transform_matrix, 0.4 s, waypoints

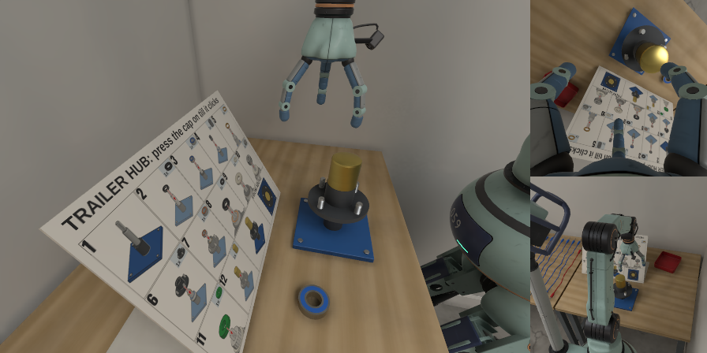R 406 6 256, 0 0 -100, 0 100 0, 128, tips 0 -73 147, 63 36 147, -62 36 147. Base. Camera 412 484 418, 17 -81 -56, -98 -21 1
matrix: -1.000 0.000 0.002 0.406 0.000 1.000 -0.002 0.006 -0.002 -0.002 -1.000 0.256; gripper: 0.128; thumb: 0.000 -0.073 0.147; index: 0.063 0.036 0.147; middle: -0.062 0.036 0.147
base: 0.000 0.000 0.000

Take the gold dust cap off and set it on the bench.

matrix: -1.000 0.001 0.003 0.383 0.001 1.000 -0.002 0.024 -0.003 -0.002 -1.000 0.259; gripper: 0.079; thumb: 0.000 -0.045 0.147; index: 0.033 0.019 0.148; middle: -0.033 0.019 0.148
